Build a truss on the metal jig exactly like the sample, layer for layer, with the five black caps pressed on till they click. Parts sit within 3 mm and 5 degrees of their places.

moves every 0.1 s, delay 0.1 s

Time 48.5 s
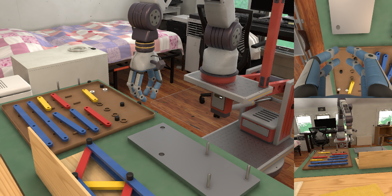C525 R502600475501600499421500439018t518483647i518517647m482516647r482484647e551482533

R463500540
R463500540
R462500540
R462500541
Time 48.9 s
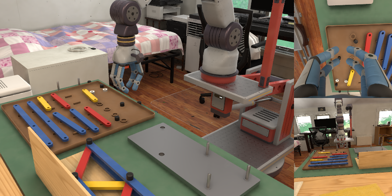C525 R485600494501600499421500439018t518483647i518517647m482516647r482484647e543482542

R463500541
R463500541
R463500540
R463500540
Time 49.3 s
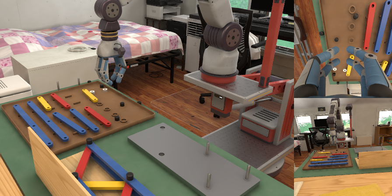C525 R471600509501600499421500439018t518483647i518517647m482516647r482484647e538483547

R463500541
R463501541
R463501541
R463502540
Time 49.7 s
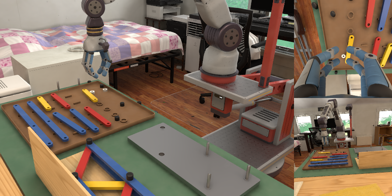C525 R455600527501600499421500439018t518483647i518517647m482516647r482484647e529486554

R464502540
R464504539
R466506538
R470509533
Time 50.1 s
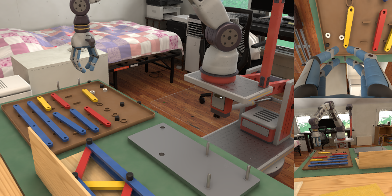C525 R440601544501600499421500439018t518483647i518517647m482516647r482484647e520492561

R476511526
R484514517
R491516510
R496514505
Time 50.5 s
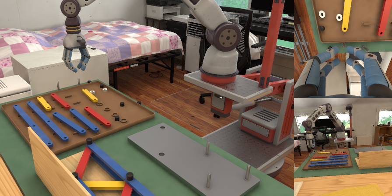C525 R429606556501600499421500439018t518483647i518517647m482516647r482484647e511500566

R499510501
R500505499
hold
R500500500
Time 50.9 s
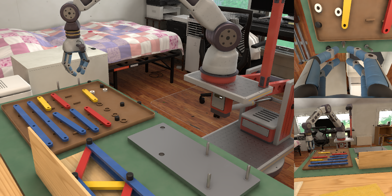C525 R429610556501600499421500439018t518483647i518517647m482516647r482484647e510501566

hold
hold
R500505499
R499510498
R499515499
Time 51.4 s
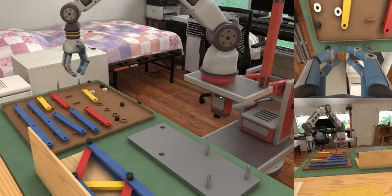C525 R428612556500600499421500439018t518483647i518517647m482516647r482484647e509502566

R500515500
R500513500
R500509500
hold
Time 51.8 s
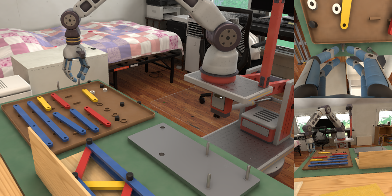C525 R428617556500600499421500439018t518483647i518517647m482516647r482484647e507504565

R500501500
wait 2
Rt500504500i500496500m500496500r500504500
Rt500505500i500495500m500495500r500505500
Rt500505500i500495500m500495500r500505500
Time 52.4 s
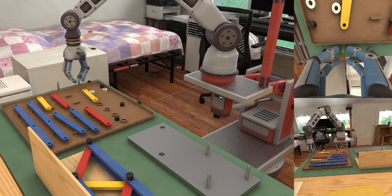C525 R428617556500600499421500439014t518485647i518515647m482514647r482485647e507504565

Rt500505500i500495500m500495500r500505500
Rt500505500i500495500m500495500r500505500
Rt500505500i500495500m500495500r500505500
Rt500500499i500500499m500495500r500506500
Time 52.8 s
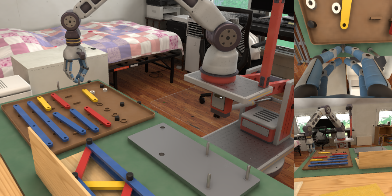C525 R428617556500600499421500439005t518490647i518511647m482509647r482490647e507504565

Rt500504498i500494497m500496498r500504498
Ri500493497
Rt500505498m500496497r500504497
Ri500493498m500496498
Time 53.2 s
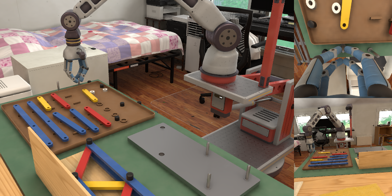C525 R428617556500600499421500439004t518491647i518511647m482506646r482493646e507504565

hold
hold
R500496500t500508497i500488495m500492496r500508496
R500491500t500509496i500486494m500490495r500510495
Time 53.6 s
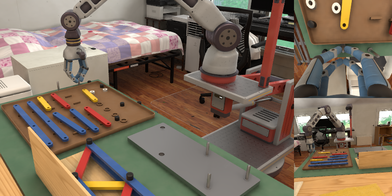C525 R428617556500600499421500439004t518491647i518511647m482506646r482494646e507504565

R501483499
R502477496m500490496
R507473489
R513473481
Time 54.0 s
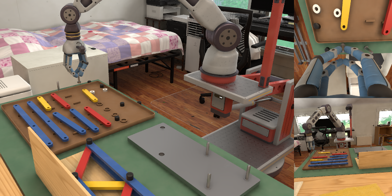C525 R429610555500600499421500439003t518491647i518510647m482506646r482494645e510501565

R520477471
R525482462
R529487457
R530491455
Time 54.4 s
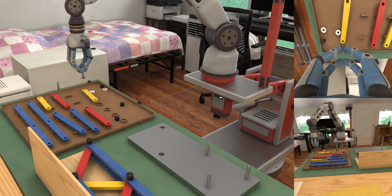C525 R438601541500600500421500439003t518491646i518510647m482506646r482494645e518494560

R531496454
R531498454
R531499454
R531500454
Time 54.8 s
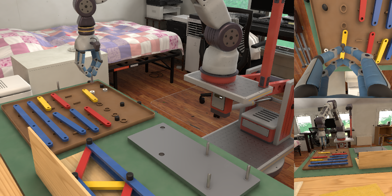C525 R452599520500600500421500439003t518491646i518510647m482506646r482494645e527489550

R531500453
R531500453
R531500454
R531500454
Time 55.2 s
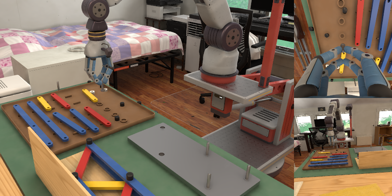C525 R464599502500600500421500439003t518491646i518510647m482506646r482494645e532487544

R530500454
R531500454
R531499454
R531500454
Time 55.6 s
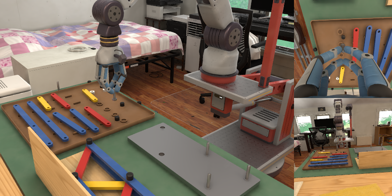C525 R478599480500600500421500439003t518491646i518510647m482506646r482494645e539488533

R531501454
R531500454
R531499454
R531500454
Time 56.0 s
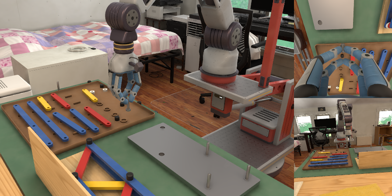C525 R491599461500600500421500439003t518491646i518510647m482506646r482494645e544490523

R531502454
R531502454
R530504456
R529506458
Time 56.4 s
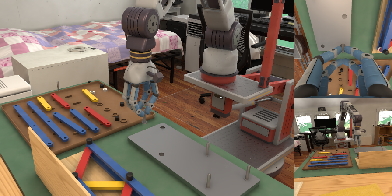C525 R504600442500600500421500439003t518491646i518510647m482506646r482494645e549495513

R525509463
R520511469
R513515480
R508517488
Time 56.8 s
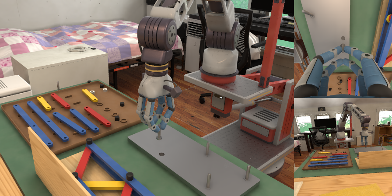C525 R513604428500600500421501439003t518491646i518510647m482506646r482494645e551501504

R503514495
R501509498
R500504501
hold
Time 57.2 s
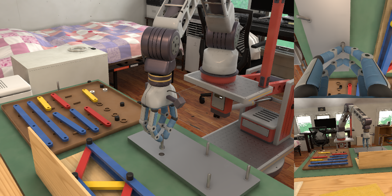C525 R513609427501600500421500439003t518491646i518510647m482506646r482494645e551503502

hold
R500500500
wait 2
R500501500
R500502499
R500504499
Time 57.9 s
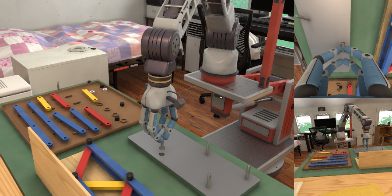C525 R513609427501600500421500439003t518491646i518510647m482506646r482494645e551503502

R500505500
R500506500
R500506500
R500506500
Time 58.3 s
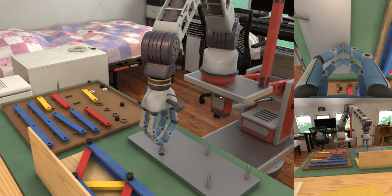C525 R513612427501600500421500439003t518491646i518510647m482506646r482494645e550505501

R500505500
R500506500
R500506500
R500505500
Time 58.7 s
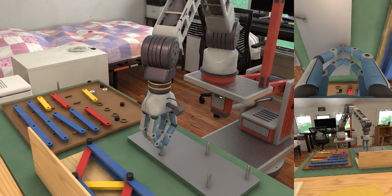C525 R513614427501600500421500439003t518491646i518510647m482506646r482494645e550505501

R500504500
R500503500
R500500500
hold
hold
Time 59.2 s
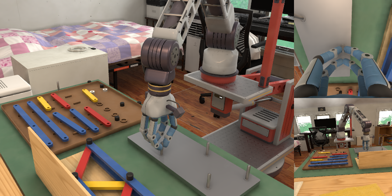C525 R513615427501600500421500439003t518491646i518510647m482506646r482494645e550506500

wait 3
Rt500507497i500488495m500491496r500508496
Rt500503499i500495498m500496499r500504499
Rt500499500i500501500m500501500r500499500
hold
Ri500501500
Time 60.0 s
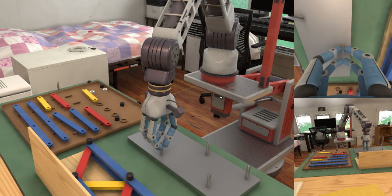C525 R513615427501600500421500439005t518490647i518511647m482507646r482493646e550506500

Rt500499500m500501500r500499500
Rt500498500i500502500m500502500r500498500
Rt500494500i500506500m500507500r500494500
Ri500505499m500508500r500493500
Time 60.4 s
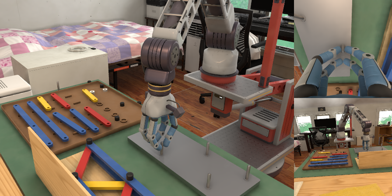C525 R513615427501600500421500439009t518488647i518513647m482508646r482491646e550506500

Ri500503500r500494501
Ri500501500r500496501
Rm500502501
hold
hold
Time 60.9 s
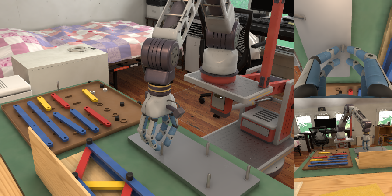C525 R513615427501600500421500439017t518483647i518517647m482516647r482484647e550506500

R500495500
R500490500
R499483501
R497478503
R491477510
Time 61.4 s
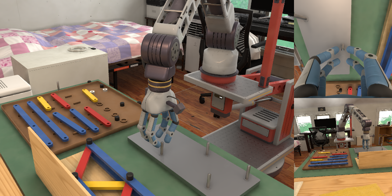C525 R513611427501600500421500439017t518483647i518517647m482516647r482484647e550504502

R484480517
R476484527
R470487534
R464491539
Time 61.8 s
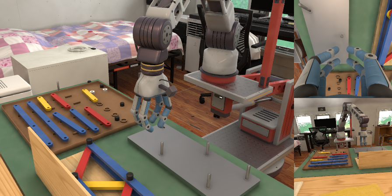C525 R507603434501600500421500439017t518483647i518517647m482516647r482484647e549499508

R462494541
R462498543
R462499543
R461500542
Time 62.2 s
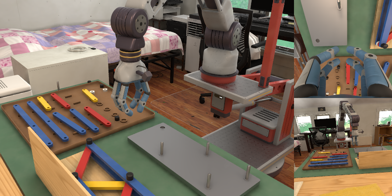C525 R492600451501600499421500439017t518483647i518517647m482516647r482484647e543494518

R461500542
R462499543
R462499543
R462500543
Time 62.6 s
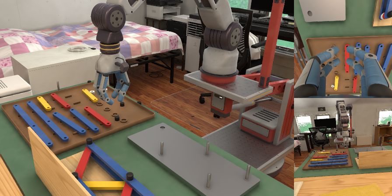C525 R476600469501600499421500439017t518483647i518517647m482516647r482484647e536493526

R461501543
R461500543
R462500542
R462500542
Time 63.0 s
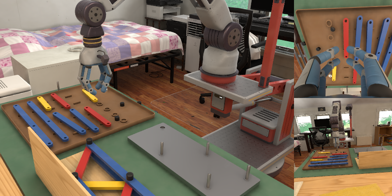C525 R460600488501600499421500439017t518483647i518517647m482516647r482484647e528494535

R462500543
R461500543
R461500542
R462501542
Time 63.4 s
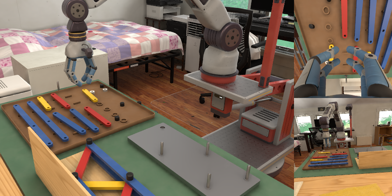C525 R444599506501600499421500439017t518483647i518517647m482516647r482484647e520497543

R462500543
R462501543
R462502542
R463504541
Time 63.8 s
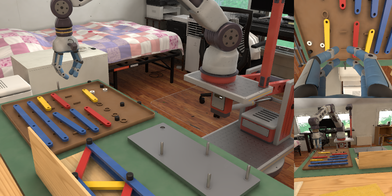C525 R428600524501600499421500439017t518483647i518517647m482516647r482484647e511503551

R464506540
R468508536
R474511530
R482515520
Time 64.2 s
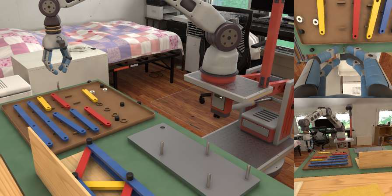C525 R413602541501600499421500439017t518483647i518517647m482516647r482484647e501513558

R490517511
R495515504
R498510502
hold
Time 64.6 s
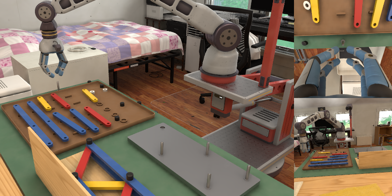C525 R407608546501600499421500439017t518483647i518517647m482516647r482484647e497520561

R501502500
hold
hold
hold
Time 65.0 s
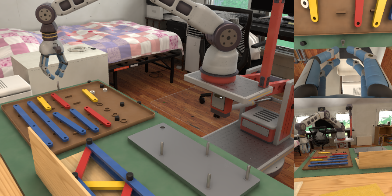C525 R408610547500600499421500439017t518483647i518517647m482516647r482484647e496520561

R501503498
R502507497
R502510497
R502512498
R501512499
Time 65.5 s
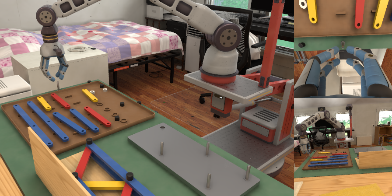C525 R408612546500600499421500439017t518483647i518517647m482516647r482484647e496520560

R501512499
R500509500
R500505500
hold
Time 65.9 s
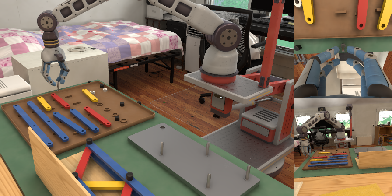C525 R409617545501600499421500439017t518483647i518517647m482516647r482484647e496522560

R500501500
hold
hold
Rt500502500i500498500m500497500r500502500
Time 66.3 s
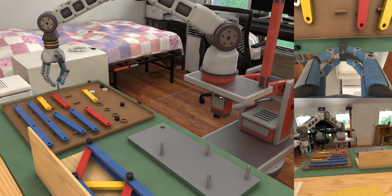C525 R408617545500600499421500439017t518483647i518517647m482516647r482484647e495522560

Rt500505500i500495500m500494500r500505500
Rt500505500i500495500
Rt500505500i500495500m500494500r500505500
Rt500505500i500494500m500494500r500505500
Rt500505500i500494500m500494500r500505500
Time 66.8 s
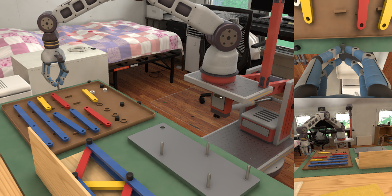C525 R408617545500600499421500439007t518489647i518512647m482511647r482489647e495522560

Rt500500499i500499500r500505500
Rt500504498i500495497m500496498r500503498
R500500500t500505498i500493497m500495497r500504498
Rm500495497
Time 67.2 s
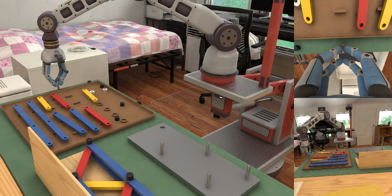C525 R408617545500600499421500439005t518490647i518511647m482506647r482493647e495522560

Rr500504498
hold
Ri500493497
R500499500t500506497i500491496m500494497r500506497
R500496500t500509496i500487494m500490495r500510495
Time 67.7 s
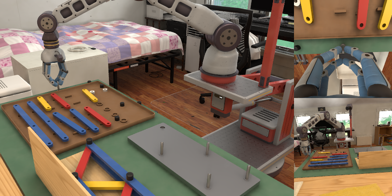C525 R408617545500600499421500439004t518491647i518510647m482506646r482493646e495522560

R500490500i500487494m500489495
R501482499
R504476497r500510496
R511473491
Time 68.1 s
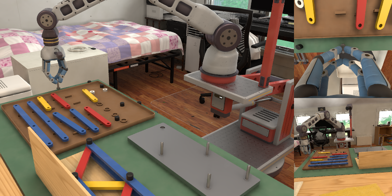C525 R409612545500600499421500439003t518491647i518510647m482505646r482493645e497519560

R520474485
R530477477
R538482472
R543487468
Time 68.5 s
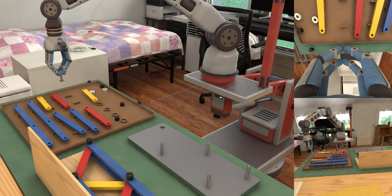C525 R418602538500600499421500439003t518491647i518510647m482505646r482493646e507506556

R545492467
R545496466
R545498466
R545499466
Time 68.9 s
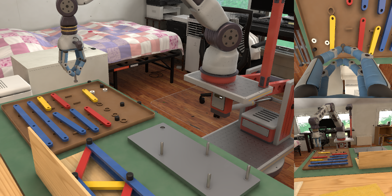C525 R435599525500600500421500439003t518491647i518510647m482505646r482493646e516497552

R546500466
R546500466
R545500467
R545499467
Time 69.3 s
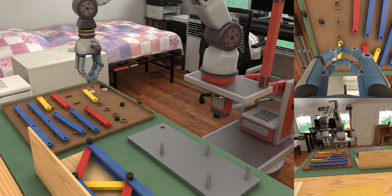C525 R456599509500600500421500439003t518491647i518510647m482505646r482493646e530488545

R545500466
R546500466
R546500466
R545499466
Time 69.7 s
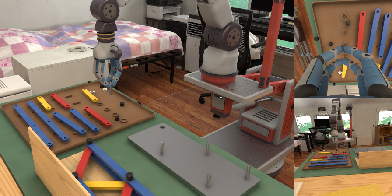C525 R473599497500600500421500439003t518491647i518510647m482505646r482493646e538485541

R545500466
R545501466
R545502466
R545504467
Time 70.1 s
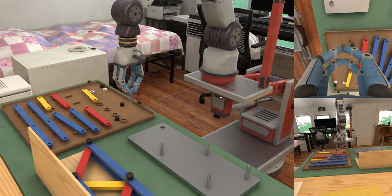C525 R492599482500600500421500439003t518491647i518510647m482505646r482493646e547482535

R543505468
R537508473
R531512478
R521515485
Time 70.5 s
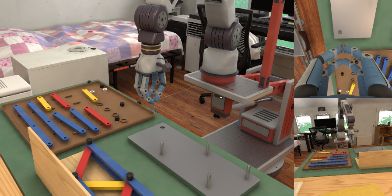C525 R510601469500600500421500439003t518491647i518510647m482505646r482493646e554482529

R512517490
R505514496
R502510499
R500504500
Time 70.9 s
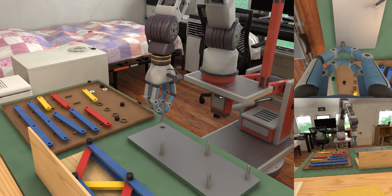C525 R516608464500600500421500439003t518491647i518510647m482505646r482493646e555484524

R500502500
hold
R500500500
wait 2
R500500500
R500502500
